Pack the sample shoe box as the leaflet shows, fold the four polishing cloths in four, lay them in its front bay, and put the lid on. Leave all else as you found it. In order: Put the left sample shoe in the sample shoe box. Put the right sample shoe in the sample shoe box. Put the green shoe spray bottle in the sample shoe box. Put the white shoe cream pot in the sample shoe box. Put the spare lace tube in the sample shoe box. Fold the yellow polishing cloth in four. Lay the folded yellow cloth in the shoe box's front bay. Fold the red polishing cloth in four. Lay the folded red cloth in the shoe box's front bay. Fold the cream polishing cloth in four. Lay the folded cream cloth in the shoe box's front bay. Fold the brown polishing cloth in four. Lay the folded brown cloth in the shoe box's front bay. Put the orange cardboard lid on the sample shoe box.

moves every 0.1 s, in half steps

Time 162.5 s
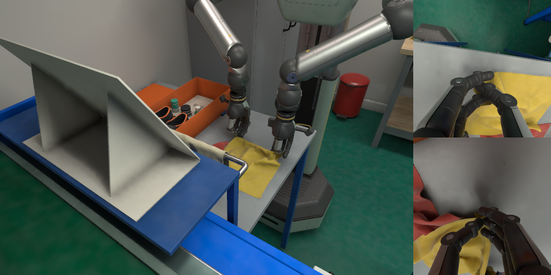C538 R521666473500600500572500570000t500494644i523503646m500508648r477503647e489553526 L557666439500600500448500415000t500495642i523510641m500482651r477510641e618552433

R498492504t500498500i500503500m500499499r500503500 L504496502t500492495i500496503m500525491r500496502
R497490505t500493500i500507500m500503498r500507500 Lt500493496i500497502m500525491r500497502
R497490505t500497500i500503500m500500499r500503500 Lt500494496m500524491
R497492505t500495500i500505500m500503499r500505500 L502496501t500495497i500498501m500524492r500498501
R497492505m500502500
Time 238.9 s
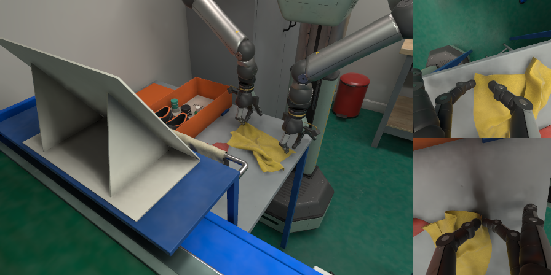C538 R531668495500600500566500575000t500489643i523584643m500507645r477587641e484549530 L570671451501600500417501444024t500521645i523397629m500479647r477397629e623551431

hold
hold
hold
hold
L501502503
L501504503
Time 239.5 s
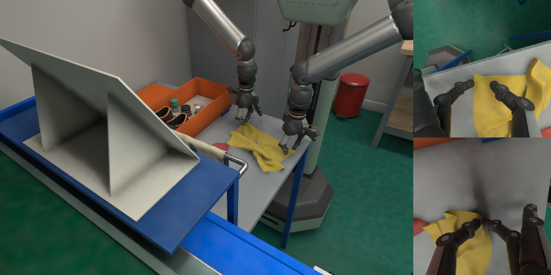C538 R531668495500600500566500575000t500489643i523584643m500507645r477587641e484549530 L570672451500600500417500444028t500523645i523397629m500478647r477397629e623552431

L502504501
L502504501
Lt500501500
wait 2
Lm500501500
Lt500497499i500501501m500506498r500501501
Lt500494499i500506505m500511497r500505504
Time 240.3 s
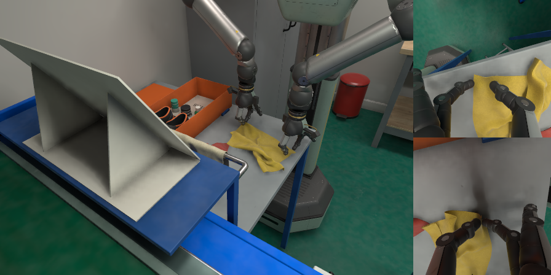C538 R531668495500600500566500575000t500489643i523584643m500507645r477587641e484549530 L569672451499600500417499444026t500523644i523398629m500479646r477398629e623552431

Lt500492498m500513496r500506505
L503504504t500493498i500506505r500506505
Lt500495499i500506505m500504499r500506505
Lt500506502i500494495m500490503r500495496
Lt500509503i500493494m500489504
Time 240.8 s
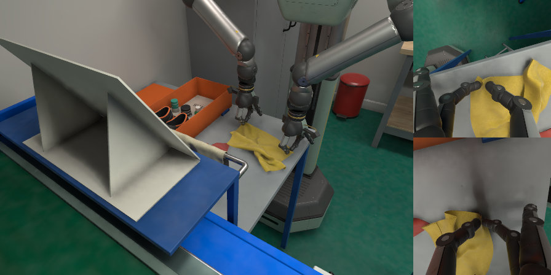C538 R531668495500600500566500575000t500489643i523584643m500507645r477587641e484549530 L569673451499600500417499444009t500515643i523404635m500489644r477404635e623553432

L502498501500500500500t500510503
Lt500509503m500494502
Lt500507502m500495501
Lt500506502m500495501r500499499
Lm500495502
hold
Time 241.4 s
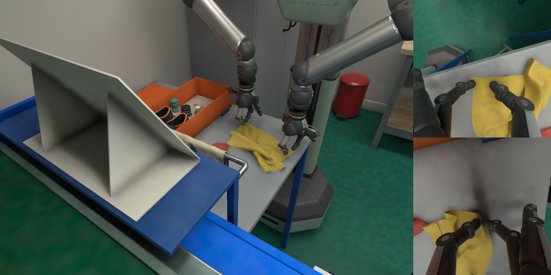C538 R531668495500600500566500575000t500489643i523584643m500507645r477587641e484549530 L569672451499600499417499444025t500523645i523397629m500481646r477397629e623552431

Lt500499501m500501501
L501500503t500495500m500504500
L501496503t500494500m500505500
L502492501t500493499m500505500
L502488501t500494500m500505500
L503486504t500494500m500505500
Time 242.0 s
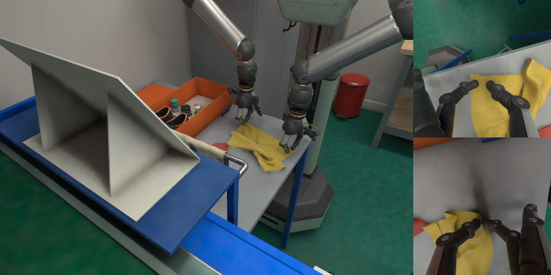C538 R531668495500600500566500575000t500489643i523584643m500507645r477587641e484549530 L569671451499600500417499444011t500515645i523397629m500487647r477397629e624551431

L503484504t500495500m500505500
L501486503501500498500t500494500m500505500
L502488501t500494500m500505500
L502490501t500494500m500505500
L501494503t500497499m500504499
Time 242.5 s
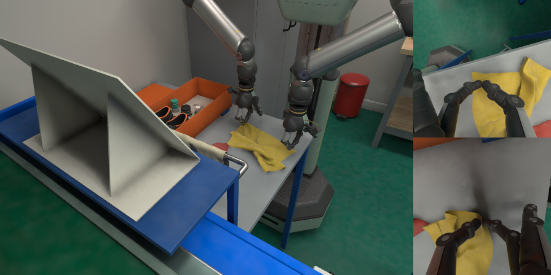C538 R531668495500600500566500575000t500489643i523584643m500507645r477587641e484549530 L570668451500600500417500444000t500508645i523397629m500493647r477397629e624549431

L501496503t500494497i500504503m500510496r500504503
Lt500496498i500506505m500507497r500506505
Li500506505r500506505
Li500506505r500506504
Li500506504r500506504
